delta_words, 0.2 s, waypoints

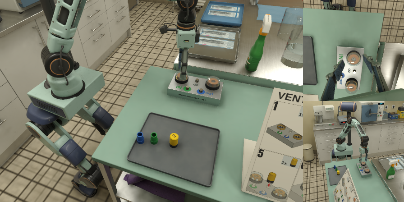R 114 497 707, 0 100 -1, 3 1 100, 70. Base. Camera 1452, -2 69 72, 100 3 0

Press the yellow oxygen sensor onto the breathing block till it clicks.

R right 2 up 40 near 21 ccw 7 B500500500
